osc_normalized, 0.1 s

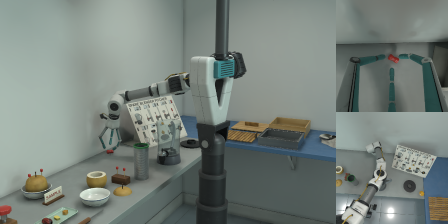R 776 -159 50, 35 -15 -93, -39 -92 0, 46, tips 0 -29 200, 26 15 200, -26 15 200. Base. Camera -772 1390 716, 58 -79 -21, -81 -59 0

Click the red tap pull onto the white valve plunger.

[0.003, 0.004, -0.021, 0.000, 0.000, 0.000, 0.49, 0.000, 0.016, 0.000, -0.015, -0.009, 0.000, 0.016, -0.009, 0.000, 0.000, 0.000, 0.000]
